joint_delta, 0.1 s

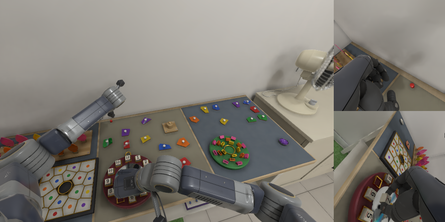R joints 5 47 -79 103 43 -64 -28, 321 166 858, 37 11 -92, -31 95 0, 7, tips 16 31 124, 16 60 125, 7 45 62, -10 43 56, -22 42 51. L joints 40 67 -76 66 20 -90 110, 634 389 879, 28 3 -96, -11 -99 -6, 10, tips 18 -29 106, 17 -65 108, 6 -43 74, -10 -40 66, -21 -39 60. Torso joints 541. Base. Camera 117 13 1415, 74 10 -67, 14 -99 0

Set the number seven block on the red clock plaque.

R437516498457510536492493t501514496i502486496m500500500r500499501l500500500 Lt500500501i500500500m500500500r500500500l500501499 B500500500
